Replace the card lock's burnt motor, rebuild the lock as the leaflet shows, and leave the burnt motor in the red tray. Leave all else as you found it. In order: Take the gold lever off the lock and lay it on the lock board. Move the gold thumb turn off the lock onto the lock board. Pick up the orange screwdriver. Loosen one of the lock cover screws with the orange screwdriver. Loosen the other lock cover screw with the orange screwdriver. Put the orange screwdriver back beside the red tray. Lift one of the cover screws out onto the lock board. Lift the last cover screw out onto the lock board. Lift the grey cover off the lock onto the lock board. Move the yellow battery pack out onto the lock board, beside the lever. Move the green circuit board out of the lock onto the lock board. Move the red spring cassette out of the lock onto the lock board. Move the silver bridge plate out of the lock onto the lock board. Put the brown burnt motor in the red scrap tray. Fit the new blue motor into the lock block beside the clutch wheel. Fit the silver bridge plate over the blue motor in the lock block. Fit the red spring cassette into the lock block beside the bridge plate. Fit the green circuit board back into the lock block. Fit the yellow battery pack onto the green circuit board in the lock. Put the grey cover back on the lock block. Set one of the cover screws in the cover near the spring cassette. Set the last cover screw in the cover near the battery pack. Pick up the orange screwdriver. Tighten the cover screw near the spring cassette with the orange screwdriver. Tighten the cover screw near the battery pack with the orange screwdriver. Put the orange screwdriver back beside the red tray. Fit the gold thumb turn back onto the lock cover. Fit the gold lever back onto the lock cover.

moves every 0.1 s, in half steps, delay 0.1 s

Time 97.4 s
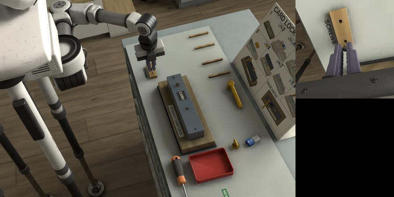C550 R480777521500600500597500523008e396724554

R502508501
R500510500
R500510500
R500510500
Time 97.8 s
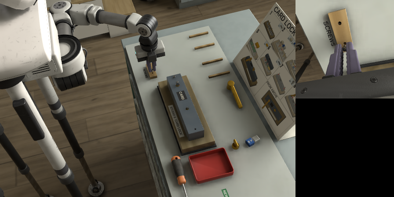C550 R480779521500600500597500523008e396725554

R500508500
R500506500
R500506500
R500506500
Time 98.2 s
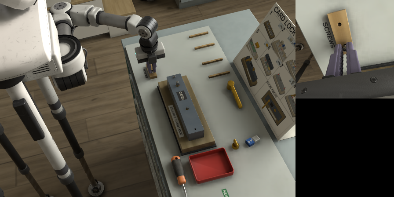C550 R480780521500600500597500523008e396726554

R500506500
R500506500
R500508500
R500508500
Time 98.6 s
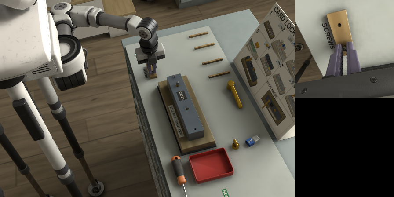C550 R480782521500600500597500523008e396726554

R500508500
hold
R500500500
hold
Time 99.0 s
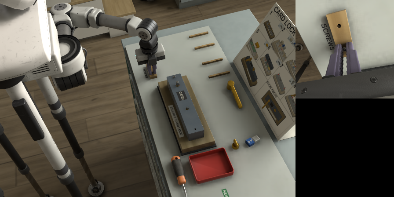C550 R480783521500600500597500523008e395727553

hold
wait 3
R500500500500500500514
hold
hold
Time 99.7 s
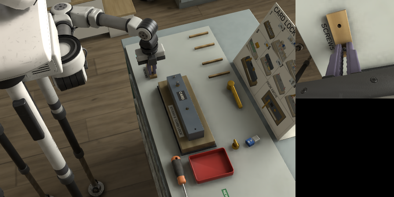C550 R480783521500600500597500523008e396727554

hold
hold
hold
R500470500500502500500
R505440495500510500500
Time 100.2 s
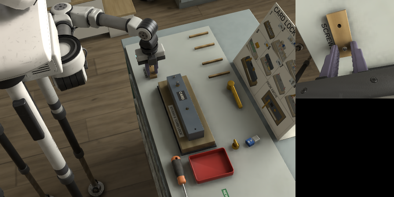C550 R480782521500600500597500523022e396725554

R524434474500540500500
R545444452500570500500
R558452440500588500500
R560458436500594500500e602482506
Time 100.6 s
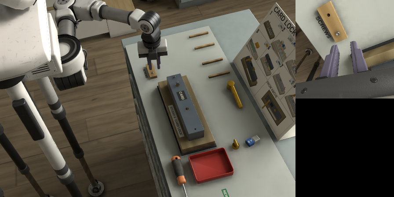C550 R486769514500600500599500488022e409718556

R560462434498596499500e602490499
R557466437498592499500
R548474447500578500500
R536484460500558500500
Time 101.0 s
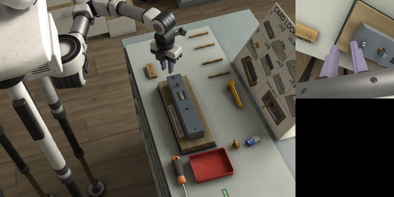C550 R497761502500600500574500433022e425716555

R520492479500532500500
hold
hold
R500500500500500500500
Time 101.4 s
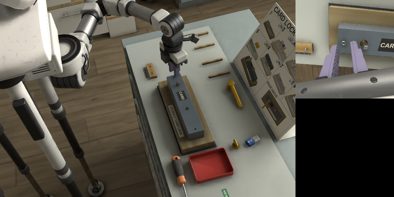C550 R502759497500600500553500415022e434714554

hold
R500504500
R499516502
R499528504
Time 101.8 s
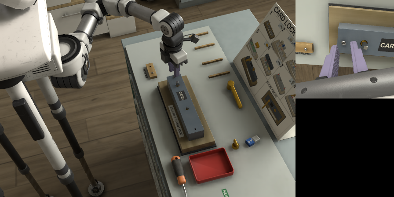C550 R503760497500600500552500415022e434715554

R499528504
R499520502
R500510500
hold
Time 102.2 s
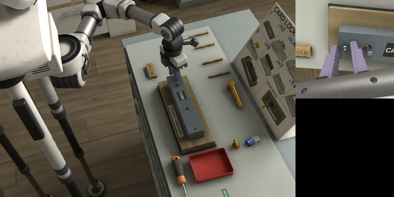C550 R502765497500600500553500415022e433717554

hold
R500500500500500500478
hold
hold
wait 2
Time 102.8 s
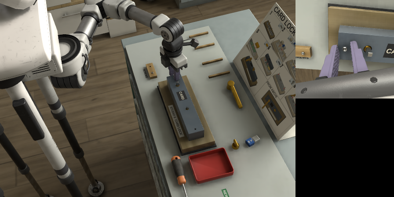C550 R502765497500600500553500415010e433717554

hold
hold
hold
R500500500500456500500
R500500500500412500500e500500500
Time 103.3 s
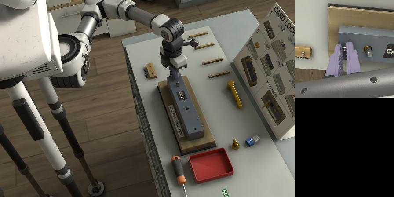C550 R502765497500600500555500417008e433717554

R500500500500392500500
R500500500500392500500
R500498500501392498500
R500498500501392498500
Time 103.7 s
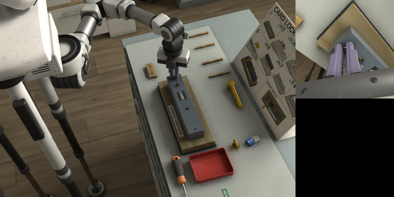C550 R502765497500600500599500489008e433716554

R500498500500390500500
R500498500500390500500
R500498500500392500500e498490499
R498498499500392500500
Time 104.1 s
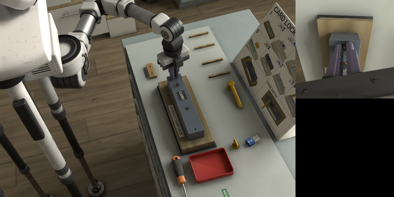C550 R502765497500600500577500564008e432713554

R500498500500392500500
R500498500502392501500e499490502
R500500500502392501500
R500500500500392500500
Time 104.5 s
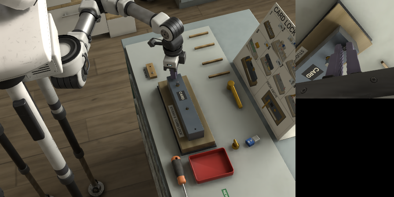C550 R502764497500600500508500600008e432710554

R500500500501390498500
R500498500501390498500
R498498499500392500500
R500498500500400500500
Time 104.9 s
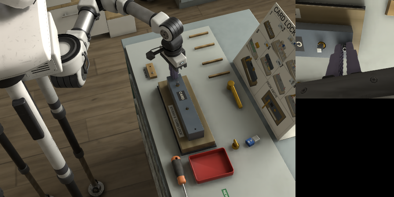C550 R502764497500600500434501575008e431707554

R500500500500436500500
R500500500500476500500
hold
hold
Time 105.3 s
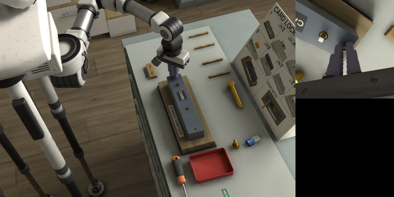C550 R502764497500600500415501553008e431705554

R499480502500502500500
R496464505500508500500
R487470517500534500500
R477490531499562502500
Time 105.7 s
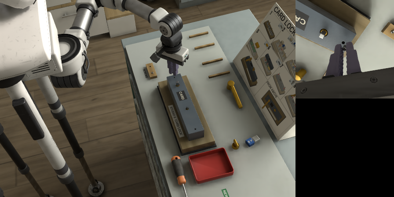C550 R501759499501600500421501562008e429703554

R469508543499588502500e447532510
R463518550500602500500e435544511
R460522553500608500500e431542508
R460522553500610500500e431532503
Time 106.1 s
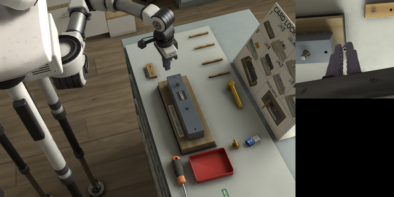C550 R493762509500600500480500598008e416711556

R460524553500610500500e432534500
R462524554500610500500e435532496
R462522554500610500500e436528492
R460524553500608500500
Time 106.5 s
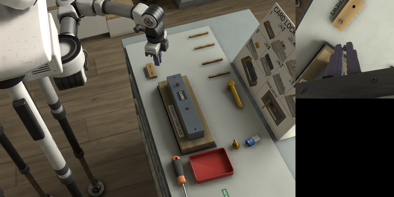C550 R486766519500600500549500587008e405716556

R462524554500606500500
R466526549502598501500
R476534533502568501500
R487538515500536500500
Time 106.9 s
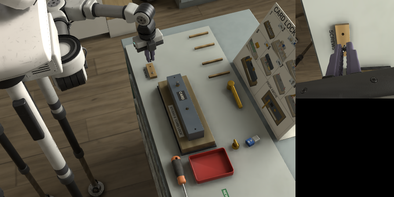C550 R478773531500600500596499529008e390721553

R496528505
hold
hold
hold
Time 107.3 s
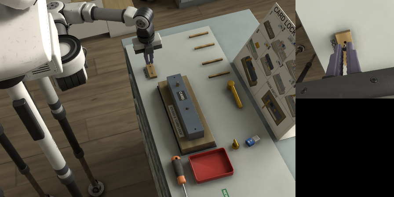C550 R478777531500600500597500524008e389723552

hold
R500504500501500502500
R500506500
R500508500
R500508500
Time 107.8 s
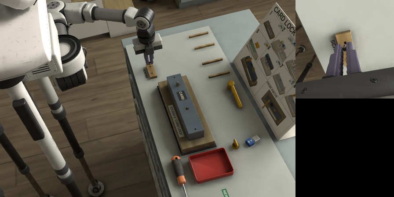C550 R478778531499600500597501524008e390723553

R500508500
R500508500e496514499
R500510500e496514499
R500508500
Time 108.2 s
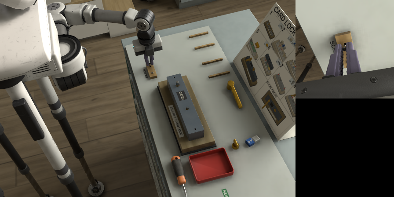C550 R478779531500600500597500524008e390725552

R500506500
R501504498
R500506500
R500506500
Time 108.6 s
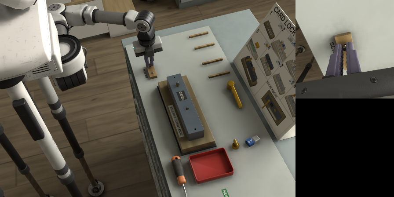C550 R478781531499600500597501524008e390726552

R500508500
R500508500
R500510500
hold
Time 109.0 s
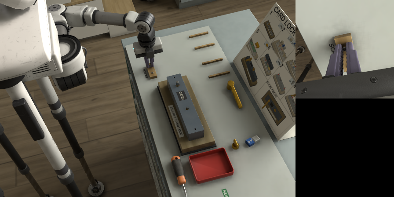C550 R478782531499600500597501524008e390726552

R500500500
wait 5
R500500500500500500514
hold
hold
hold
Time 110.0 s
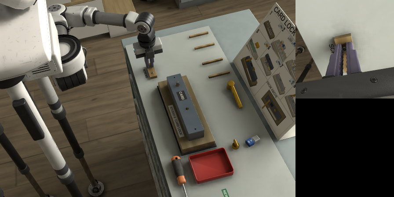C550 R478782531499600500597501524015e390726552

hold
hold
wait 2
R502470499
R505440491500500500511
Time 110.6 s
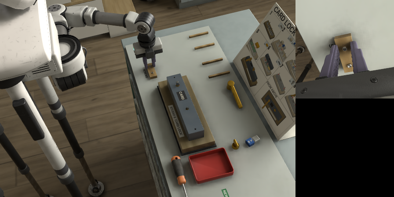C550 R478780531499600500597500524022e390725552

R518436464
R533450434500500500522
R542462416
R544468410500500500512
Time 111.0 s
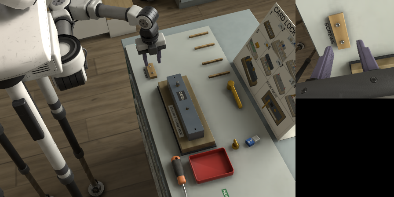C550 R483770521500600501597500524044e397720554

R544470409
R544470410500500500511
R544470410
R544472409498500499506
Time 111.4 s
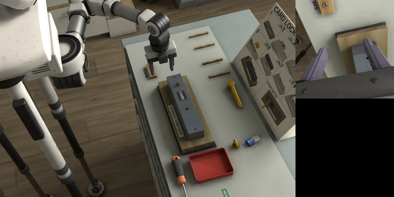C550 R493762499499600501597500524066e424713556

R544482409
R547492407e609492473
R547502407
R546508409
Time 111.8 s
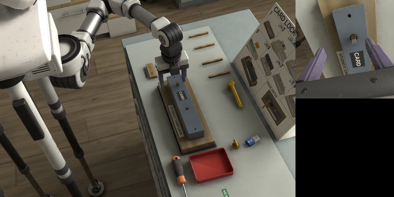C550 R503760479499600500597501524072e447710550

R539508422
R530506436
R517504463
hold
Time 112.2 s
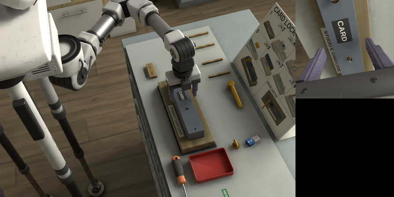C550 R509761466499600500597501524072e462709542

hold
hold
R500520500501502498500
R500542500
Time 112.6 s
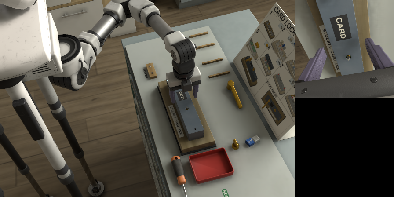C550 R509763466500600500597500523072e462710543

R500550500
R500546500
R498534499
R498520499
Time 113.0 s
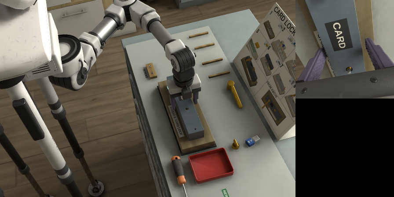C550 R510772466500600500597500523072e462713543

R500510500
hold
R500500500
R500500500500500500474
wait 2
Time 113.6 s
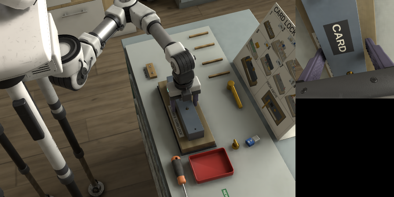C550 R509773466500600500597500523072e462715543

hold
hold
hold
hold
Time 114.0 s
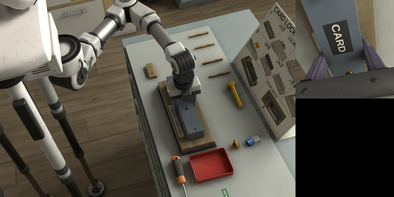C550 R510774466500600500597500523056e462715543

hold
R500484500
R500466500
R500456500
R500454500
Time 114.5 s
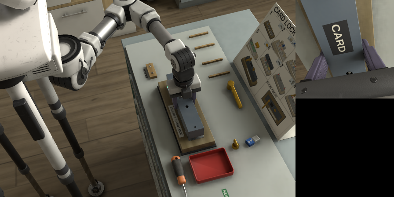C550 R509768466500600500597500523056e462712543

R502448501
R502438501e504478495
R506422500
R518420503
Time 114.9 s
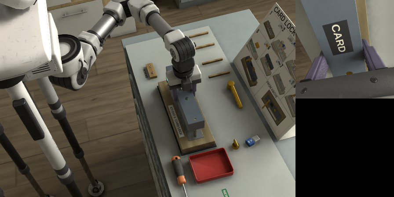C550 R510755466500600500597500523056e462707542

R548464507
R578520511
R593552516
R593556516
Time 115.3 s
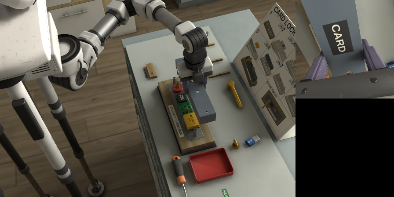C550 R524755468499600500597501523056e468707538

R589558515
R582564512
R552578508
R522586504
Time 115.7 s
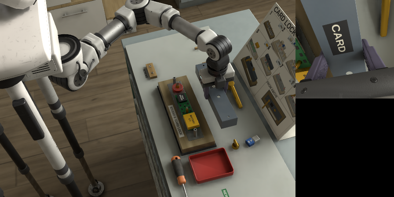C550 R540769471499600500597501523056e475713533

R504572501
R501552498
R499536498
R498524499
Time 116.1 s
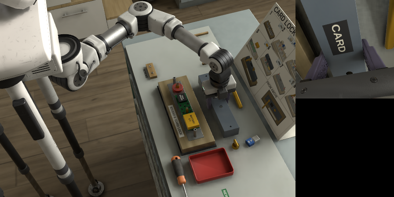C550 R541782471500600500597500523056e475720533

R498510499
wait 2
R500504500500500500516
R500502500
R500500500
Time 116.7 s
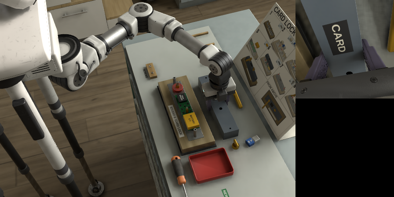C550 R541783471500600500597500523056e475720533

hold
hold
hold
hold
R500466500
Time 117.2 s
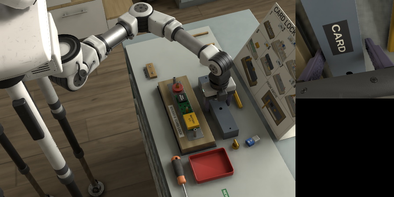C550 R541783471500600500597500523072e475720533

R498432499500500500497e501472502
R488412490
R475416476
R453440454502500501492
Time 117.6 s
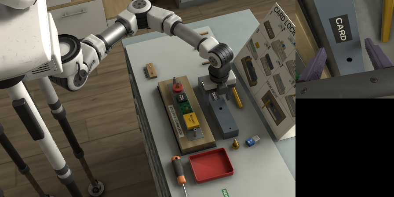C550 R539769469501600500597499523069e475712533

R429468434501500502487
R419484425
R419486425
R429488434498500499500
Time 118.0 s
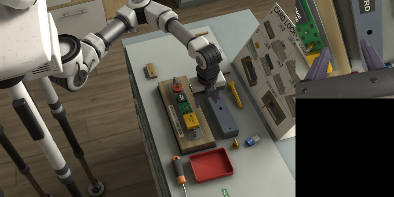C550 R524762455500600501597500523056e477708531

R442490448
R467496470
hold
hold
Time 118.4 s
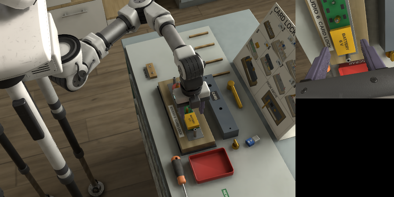C550 R514760446501600500597499523056e478707529

R500500500
R500502500
R499516498
R499532498
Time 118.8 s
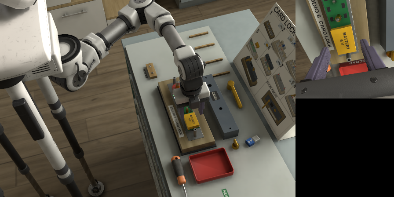C550 R514761446500600500597500523056e478708529

R498540499
R498538499
R500526500e502522499
R500516500e499516502
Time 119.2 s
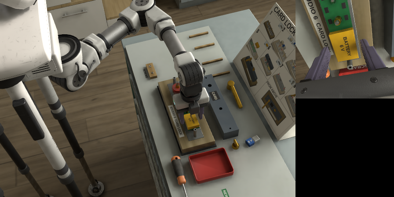C550 R514768446500600500597500523056e479712529

R500508500
hold
hold
R500500500500498500477
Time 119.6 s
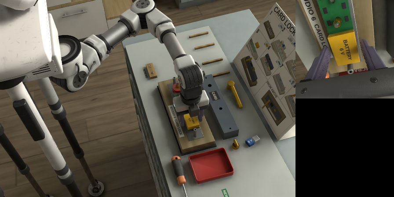C550 R514770446500600500597500523056e479713529

hold
hold
hold
hold
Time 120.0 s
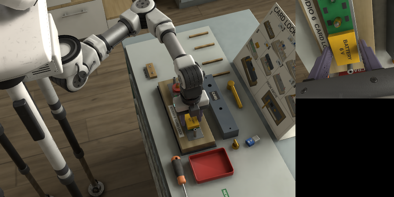C550 R514770446500600500597500524042e479713529

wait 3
R500494500
R500486500
R500482500
R500482500
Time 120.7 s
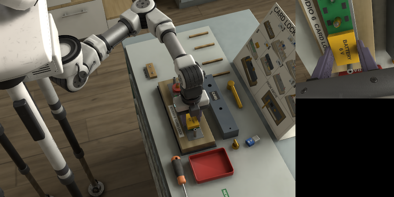C550 R514769446500600500597500524042e479712529

R500490500
hold
hold
R513476504
